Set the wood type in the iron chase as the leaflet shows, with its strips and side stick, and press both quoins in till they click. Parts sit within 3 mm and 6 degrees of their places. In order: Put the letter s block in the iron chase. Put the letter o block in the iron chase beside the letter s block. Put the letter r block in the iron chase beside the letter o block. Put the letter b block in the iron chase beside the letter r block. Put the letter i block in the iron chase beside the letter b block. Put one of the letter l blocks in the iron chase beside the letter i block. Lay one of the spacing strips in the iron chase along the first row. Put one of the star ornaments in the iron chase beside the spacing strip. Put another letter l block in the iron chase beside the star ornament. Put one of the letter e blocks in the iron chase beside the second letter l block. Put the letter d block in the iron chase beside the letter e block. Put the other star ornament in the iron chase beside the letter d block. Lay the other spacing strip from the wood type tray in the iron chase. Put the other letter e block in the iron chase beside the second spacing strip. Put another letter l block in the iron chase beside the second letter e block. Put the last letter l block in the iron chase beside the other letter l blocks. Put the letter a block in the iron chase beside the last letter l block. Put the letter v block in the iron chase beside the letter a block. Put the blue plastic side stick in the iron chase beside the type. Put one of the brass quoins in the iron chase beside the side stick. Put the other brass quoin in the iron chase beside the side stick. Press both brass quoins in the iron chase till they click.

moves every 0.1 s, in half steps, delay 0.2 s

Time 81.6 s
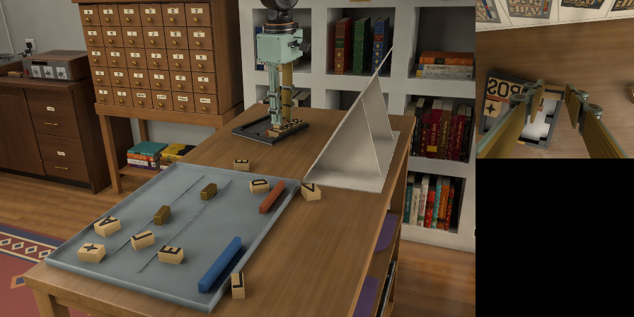C524 R525608575500600500435500424041e431463535

R495502554502578498500
R495504554502576500500
R495504554500576500500
R495506552500578500500
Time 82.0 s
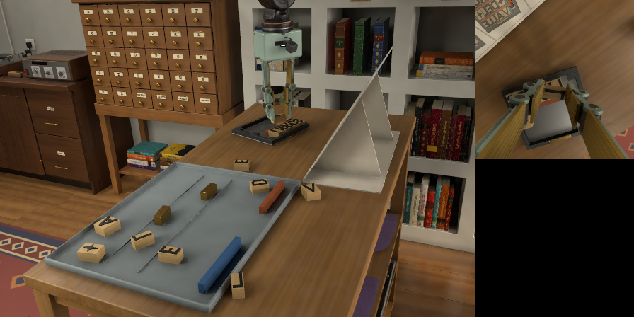C524 R523608586500600500404500473041e430467541

R495506554502578498500
R495506554502576498500
R496508546502566500500
R497508538502554500500
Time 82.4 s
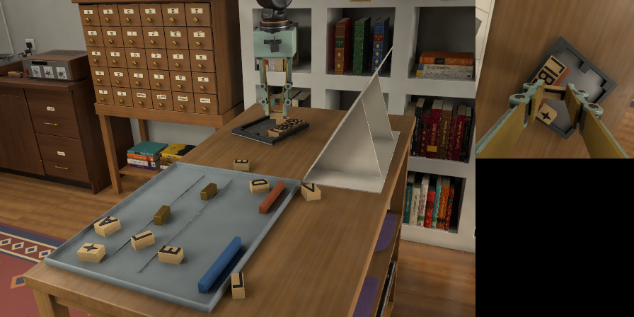C524 R522609598500600500405500530041e429473548

R498510526502538498500
R499512516500522498500
R499512506500510500500
R500508502
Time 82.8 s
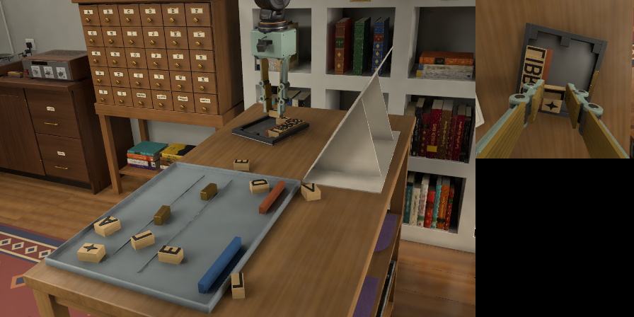C524 R521611606500600500425500566041e428477553

hold
hold
R504512502
R506526505
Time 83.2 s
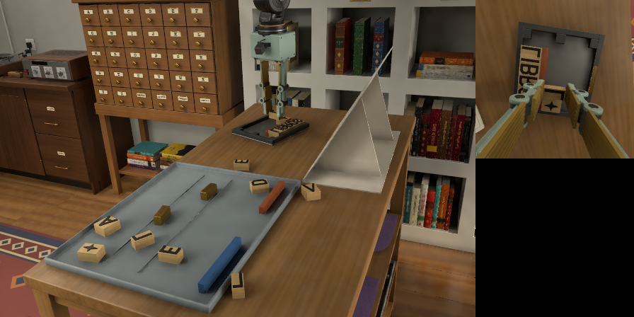C524 R521613607500600500428500569041e429479553

R507532507500502500500
R507526507
R509516507
R509510507
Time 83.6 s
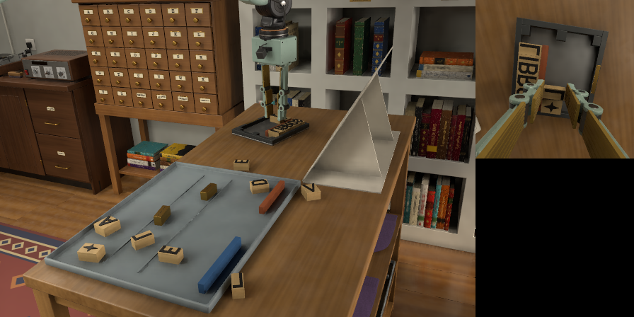C524 R522617608499600500428500569041e430483554

R506504505
hold
R502504502
hold
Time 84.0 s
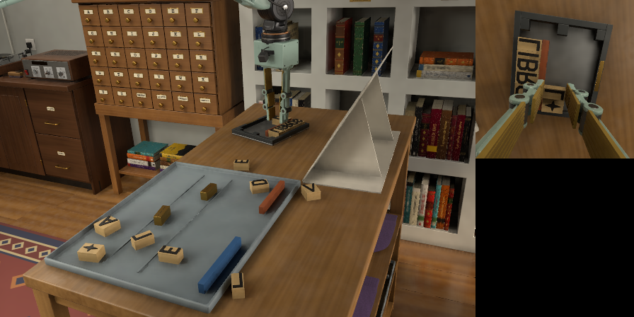C524 R524619609499600500428500570041e431487555

hold
hold
R502500502500500498515
R502500502500500498504
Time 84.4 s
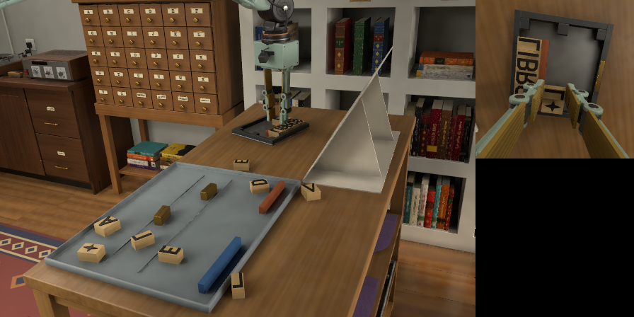C524 R524620609499600500428500570041e431488555

hold
hold
hold
R500498500
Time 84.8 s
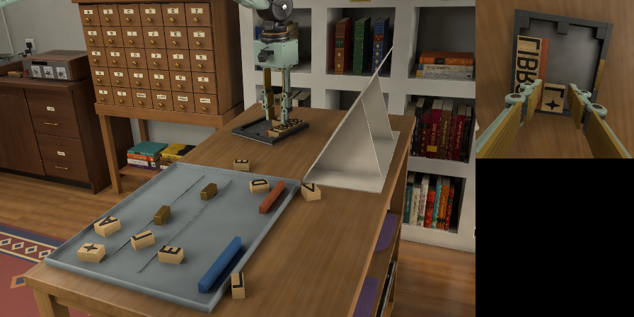C524 R524619609501600500428501570045e430487555

R500490500
R500476500
R495466491500498500500
R490462477500494502500
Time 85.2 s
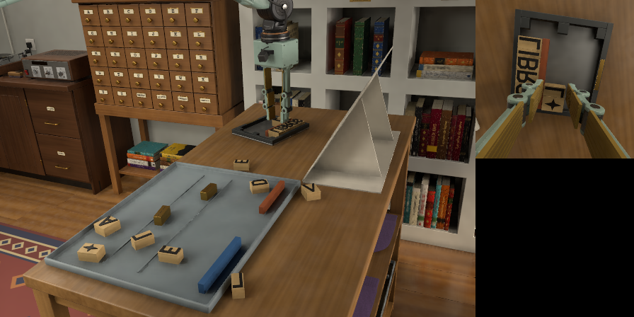C524 R524618609500600500428500570045e430487555

R480466452500490502513
R469476421500484502500
R457482396500478500500
R452486383500474502500
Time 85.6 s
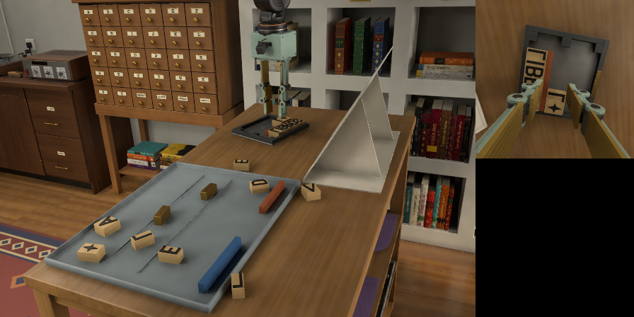C524 R521611602500600500424500565050e429477552

R451488379500474502500
R451494379498474504500
R451496379498472504500
R453500379496472504500
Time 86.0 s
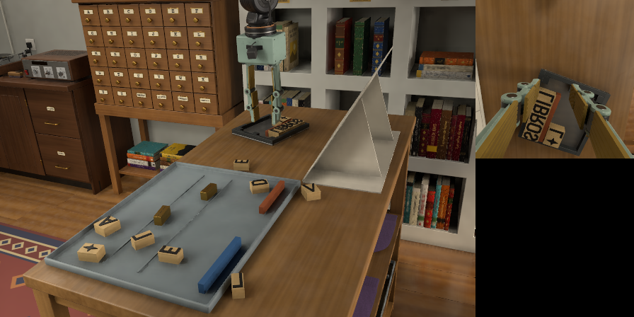C524 R511609578502600502414501550058e425455538

R451504377495474506500
R451506379495474506500
R456510390498476504500
R462512406498480504500
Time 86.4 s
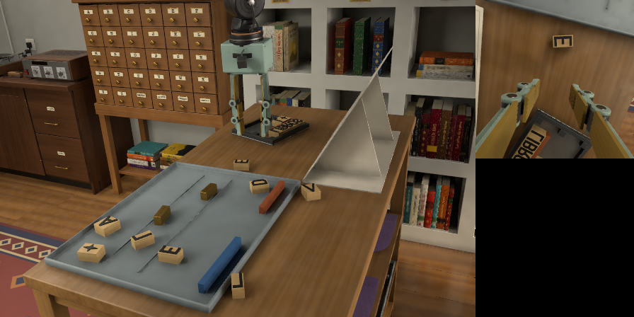C524 R501609552502600501405501532058e423441524

R474514431496486504500
R484520456496490504500
R492518479
R499514492
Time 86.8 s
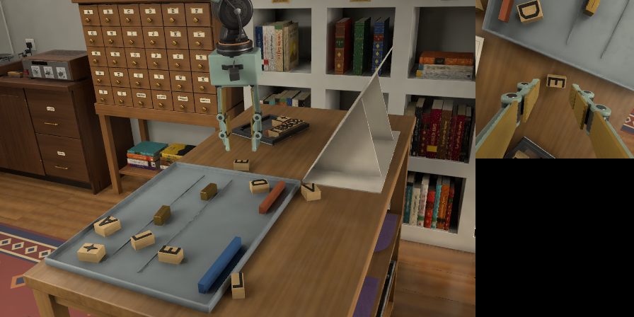C524 R494612534501600502402501519058e422435513

R500508498
hold
hold
hold
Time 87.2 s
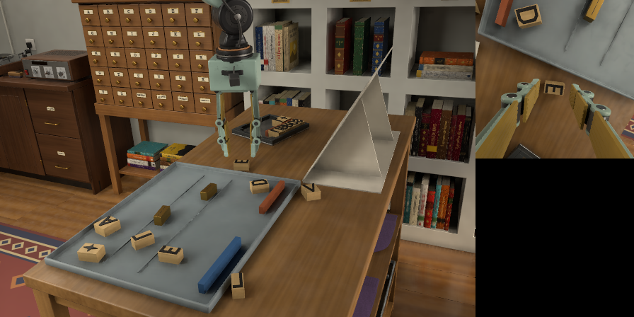C524 R493614532500600501402500517058e423436512

R500512502500498500500
R502526502500498500495
R502536500
R500532500
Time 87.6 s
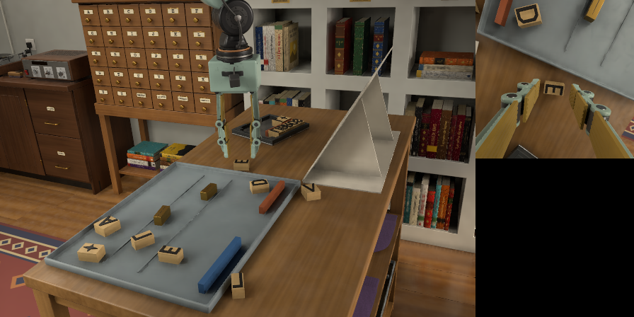C524 R493615532500600500401500517058e424437512

R498520500
R500510500500500498484
hold
hold
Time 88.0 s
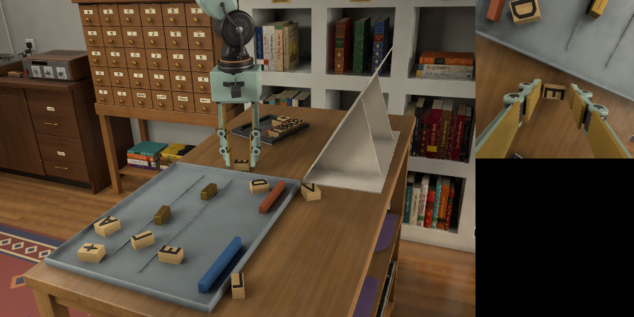C524 R493622532499600500401499517053e427442513

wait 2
R500498500
R500494500
R500484500
R500476500
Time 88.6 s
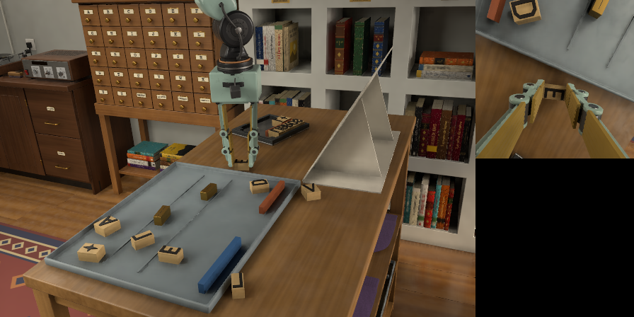C524 R493622532500600500401500517041e427441513

R500466500
R502462502
R505460514500504502500
R511466531500508502500
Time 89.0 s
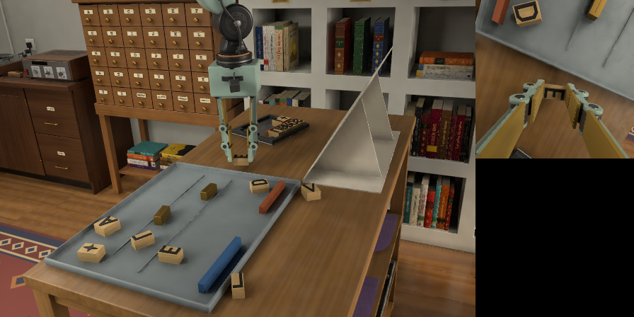C524 R493617532501600500401501517041e424438512

R521476560498514502500
R530482585498520500500
R537490604500524500500
R538494610502526498500
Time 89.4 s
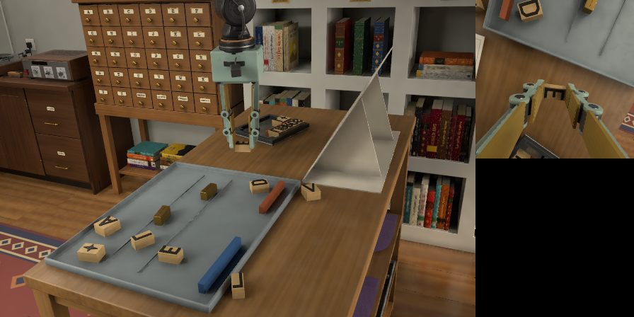C524 R496610539500600500403500522041e422436516

R540496612502526498500
R538498612502526498500
R540500612502526496500
R540504612504526496500
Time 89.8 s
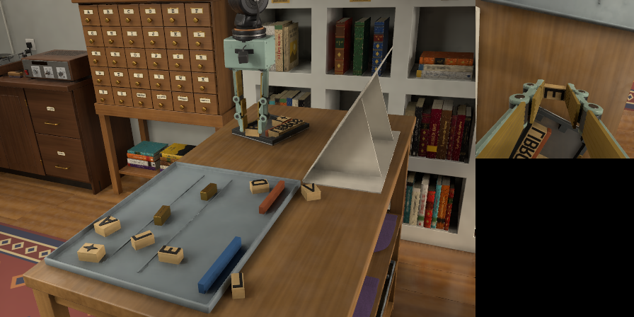C524 R503608561499600499409499541041e423444529

R540508610504526496500
R540510608504526496500
R534510593502522496500
R527514577502518496500
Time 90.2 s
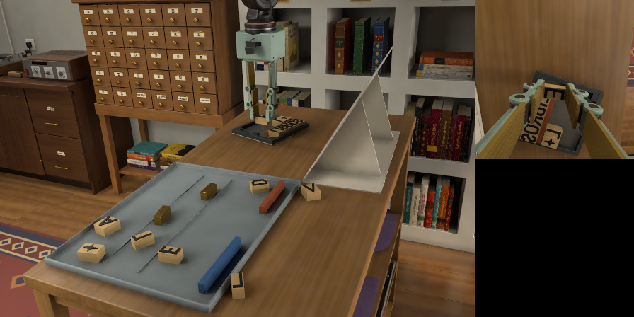C524 R512608585498600499418499558041e425458542

R519518552504512496500
R513520531504506496500
R507514513
R502510502502502498500
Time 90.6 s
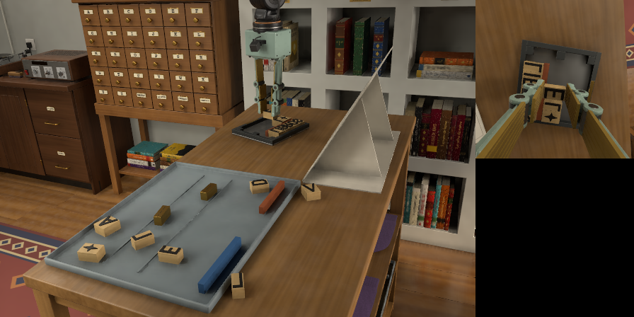C524 R517610601498600498427500568041e427472551

hold
hold
R500500500
hold
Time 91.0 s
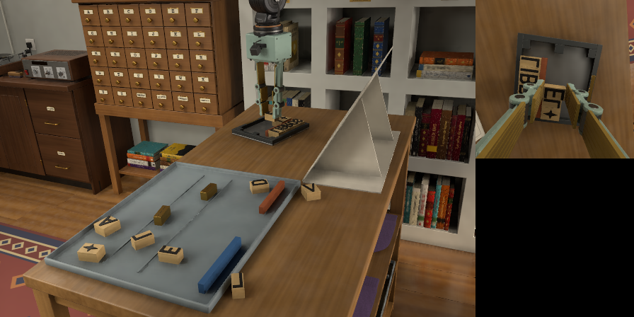C524 R518613603500600500428500570041e427473551

R500504500
R502512502500498500500
R504524504
R505530507
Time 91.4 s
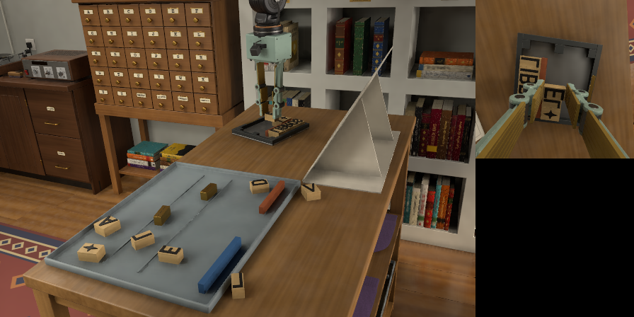C524 R518613603500600500428500569041e428473552

R507526507
R509516507
R509510507
R506504505
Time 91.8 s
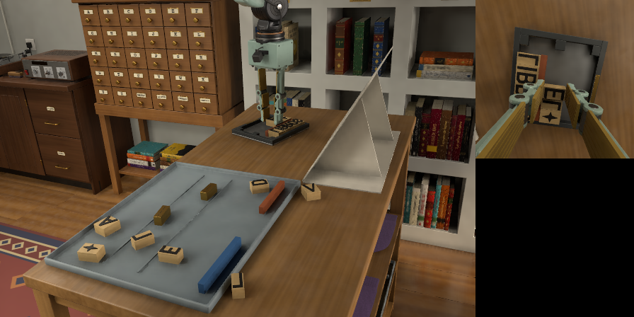C524 R519619604499600500427500569041e429479553

R504504502
R502502500502500498500
hold
hold
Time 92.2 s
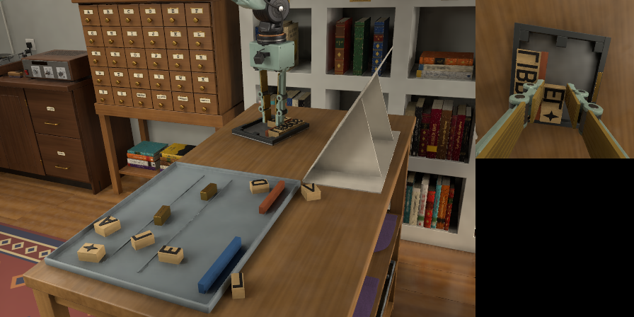C524 R520620605499600500428500569041e430481553

R502500502
hold
R502500502500498500515
R502500502500498498504
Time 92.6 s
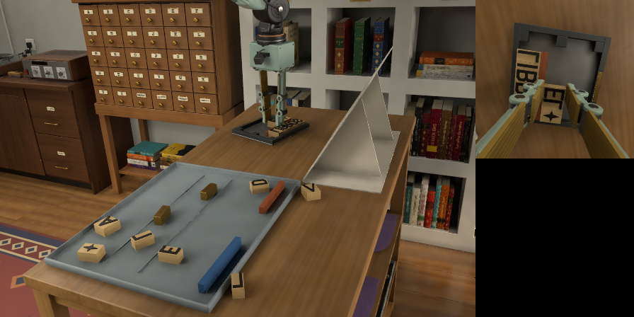C524 R520620605500600500428500569041e430481553

R502500502500500498500
hold
hold
R500500500
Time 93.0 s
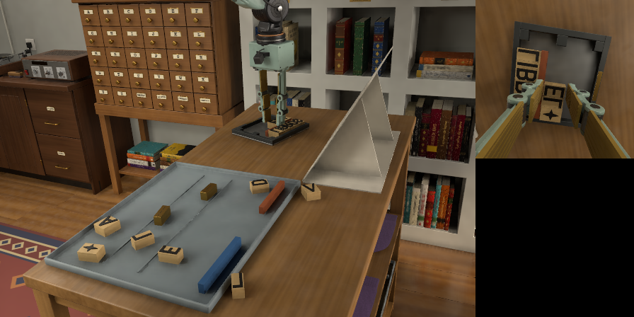C524 R520619606500600500427500569045e429481553

R500496500
R500484500
R498470496
R497464484500496500500
R495466465500490502505
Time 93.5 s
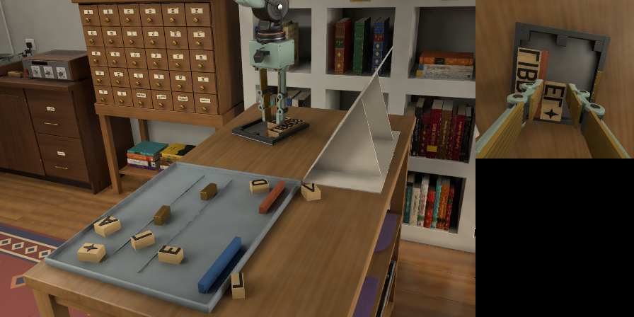C524 R520617605500600500427500569045e429480553

R490474433500482502500
R485480402500476502500
R481484382500472500500
R481488376500470502497
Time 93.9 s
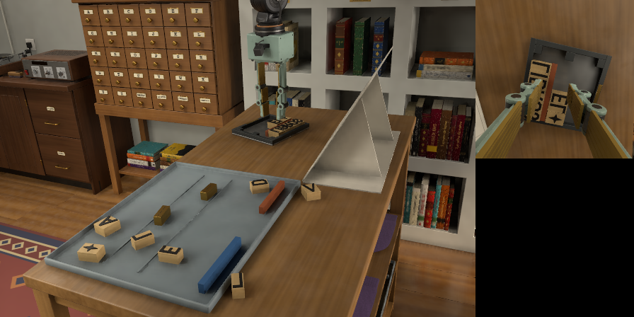C524 R519611595500600500421500561050e428470548

R479490374498470502500
R482494372498470502500
R480496372498468504500
R480496372496468504500
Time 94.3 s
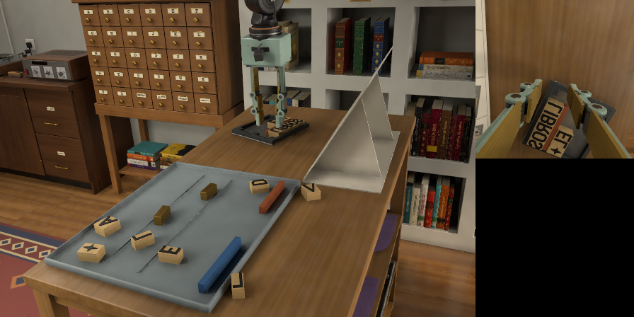C524 R515609569502600501410501543047e427454533

R481500374496468504500
R481502374496470502500
R482504372498470502500
R479504374498470502500
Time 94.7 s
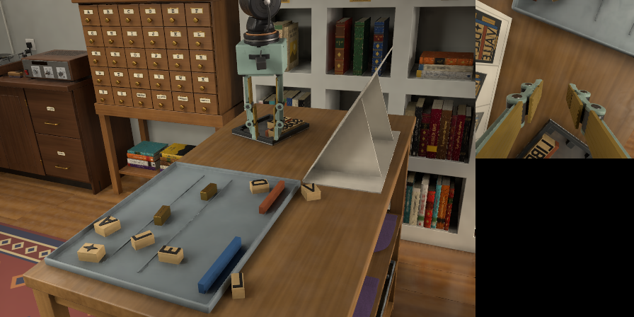C524 R511608545501600501403501523047e427444518

R480506372496468502500
R481510376496470502500
R484510392496474502500
R488510415496480504500
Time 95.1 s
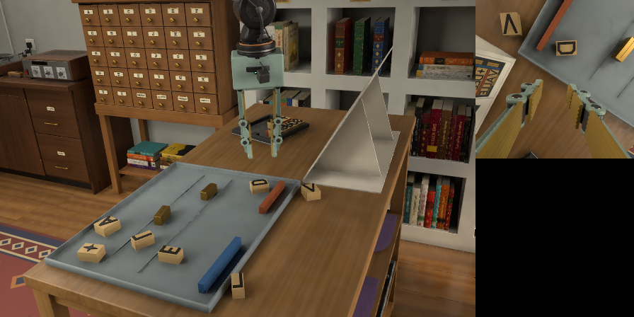C524 R507610515501600501400501497047e427438501

R493514443496486502500
R495518465496492502500
R497514484498496502500
R500510498
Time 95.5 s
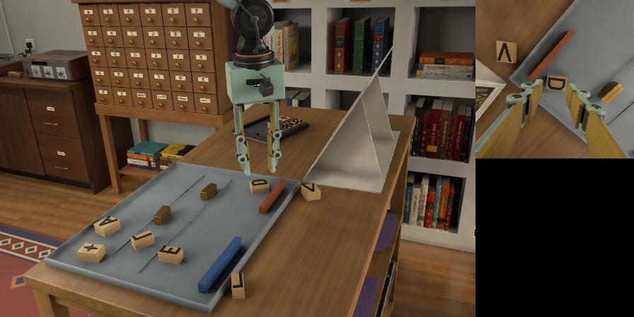C524 R505612499501600501401501484047e428437490

hold
hold
R500500500
hold
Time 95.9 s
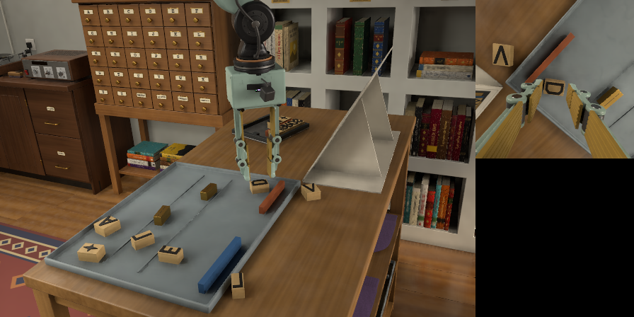C524 R504614497500600501402500482047e429439489

R500500500500500500509
R500500504
R499500508
R499500510
R499502508
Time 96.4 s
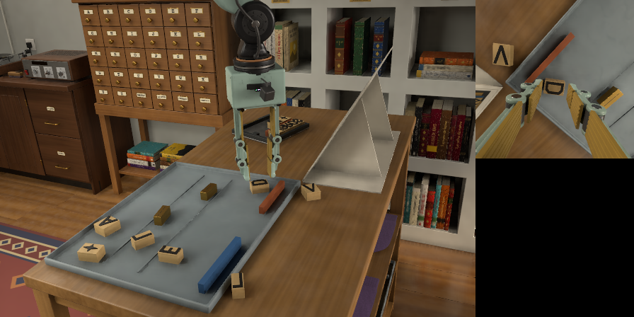C524 R504614498500600500402500482054e429439489

R500512504
R500522502
R500530500
R500530500
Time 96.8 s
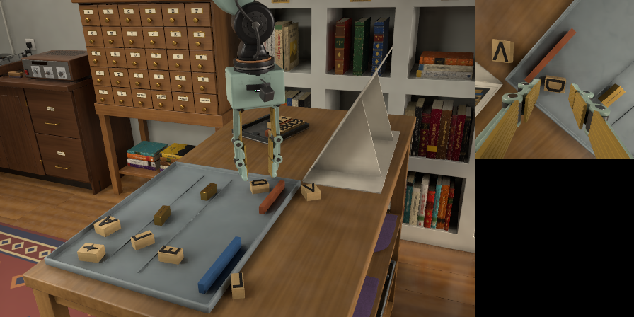C524 R504616499500600500402500482056e430439491

R500520500
R500508500
hold
R500500500500500498481
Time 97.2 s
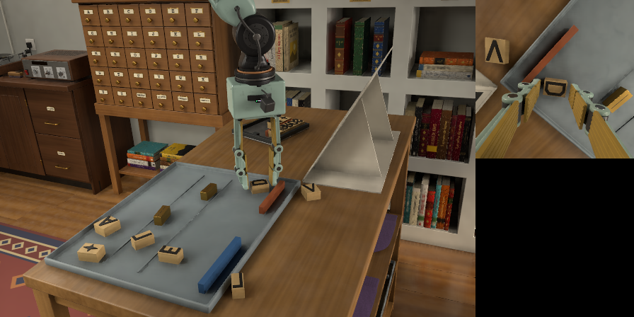C524 R504621499499600500402499482056e432443491

hold
hold
hold
hold
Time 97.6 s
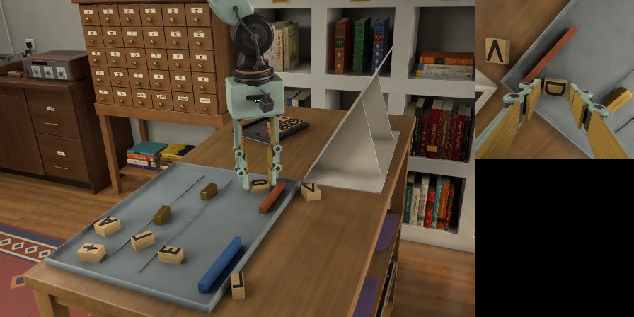C524 R504621499500600500402500482047e432443491

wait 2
R500494500
R500490500
R500492504
R499498508
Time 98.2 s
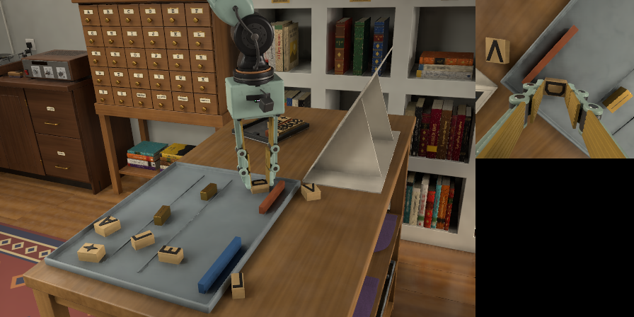C524 R504620499500600500402500482041e432442491

R499500510
R497500508
R500504504
R500510502
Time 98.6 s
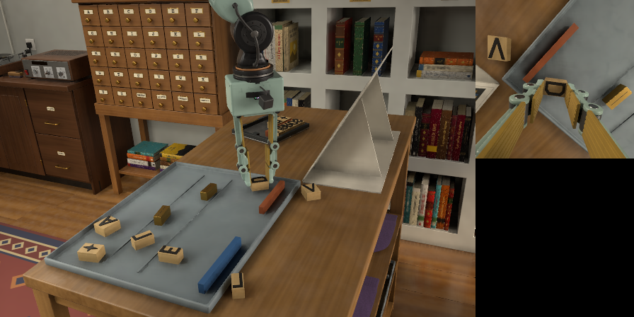C524 R504619501500600500402500482041e431442492

R500508500
R500504500500500500515
hold
hold
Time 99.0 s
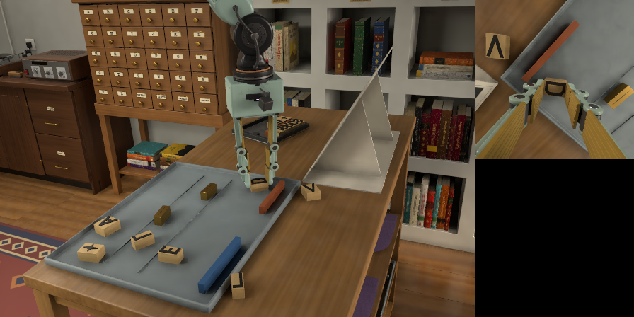C524 R504621501500600500402500482041e432443492

hold
R500498500
R500486500
R500474500
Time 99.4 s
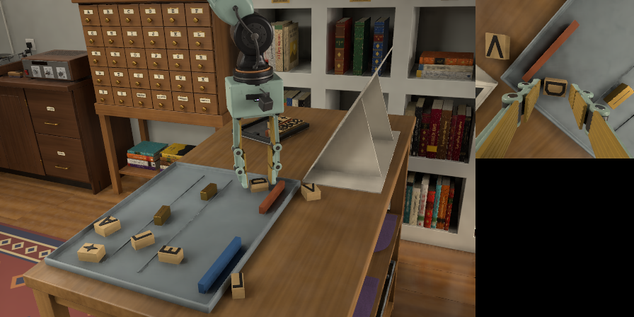C524 R504621501500600500402500482056e432443492

R500468500
R500472500500500500505
R500480496
R501488492
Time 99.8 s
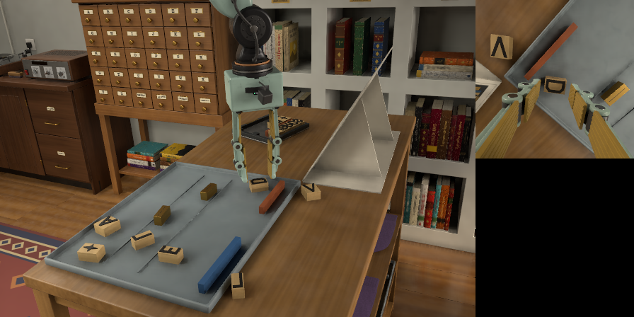C524 R504616501500600500402501482056e430440492

R503496490500500502497
R503500492
R500504496
R500506498
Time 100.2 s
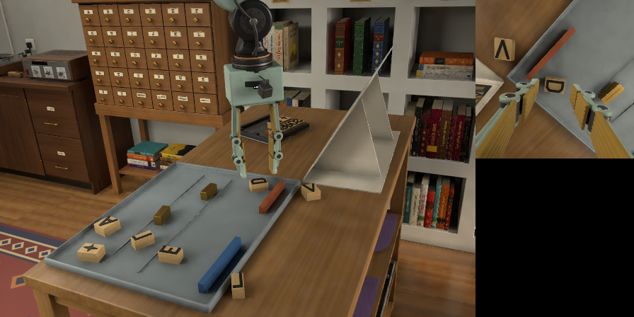C524 R504613500501600500402501482061e429438491

R500504500
hold
hold
R500510500
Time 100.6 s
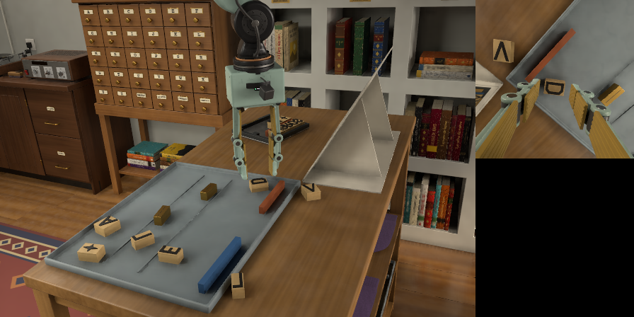C524 R504614499500600500402500482058e429439491

R500522500500500500495
R500530500
R500528500
R500518500
R502508500500500498484
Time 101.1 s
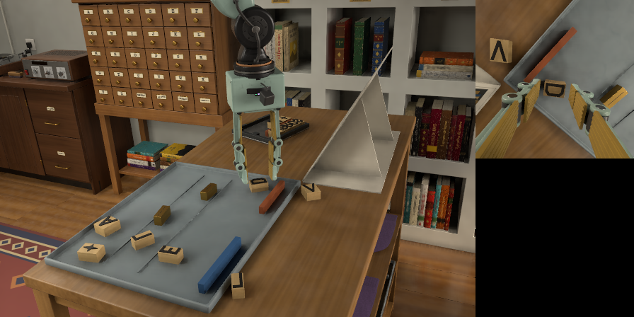C524 R504618499500600500402500482053e431441491

hold
hold
hold
hold
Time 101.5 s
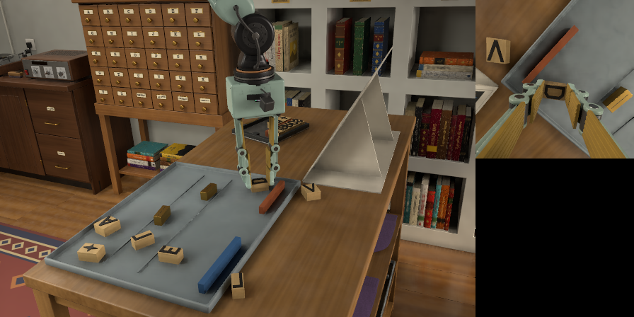C524 R504620499500600500402500482041e432443491

R498498500
R498494500
R500484500
R500474500
R500466500
